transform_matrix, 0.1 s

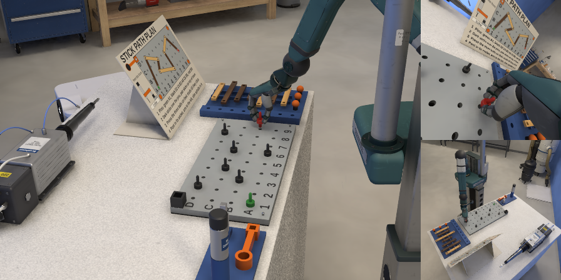R 428 419 959, 0 2 -100, 69 72 1, 13, tips 14 32 124, 25 60 125, 6 60 125. Base. Camera -1159 471 1774, 87 6 -49, 5 -100 -4
matrix: -0.720 0.694 -0.001 0.428 0.694 0.720 0.019 0.419 0.014 0.013 -1.000 0.959; gripper: 0.013; thumb: 0.014 0.032 0.124; index: 0.025 0.060 0.125; middle: 0.006 0.060 0.125
base: 0.000 0.000 0.000

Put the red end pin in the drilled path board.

matrix: -0.717 0.697 0.000 0.428 0.697 0.717 0.019 0.419 0.013 0.013 -1.000 0.953; gripper: 0.000; thumb: 0.018 0.056 0.115; index: 0.022 0.048 0.121; middle: 0.006 0.050 0.120
